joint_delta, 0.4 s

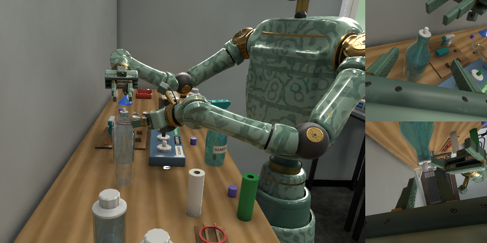R joints 53 24 -11 71 -126 102 88, 622 -191 210, 26 86 -44, -95 30 2, 38. L joints 53 10 -52 79 -121 41 -38, 590 -108 156, 39 -86 -33, -90 -43 5, 99. Torso joints 317. Base. Camera 915 664 427, -50 -81 -31, -86 50 7

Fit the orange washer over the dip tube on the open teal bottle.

R618569288524363569504500 L460418498354523361439500 B500500500
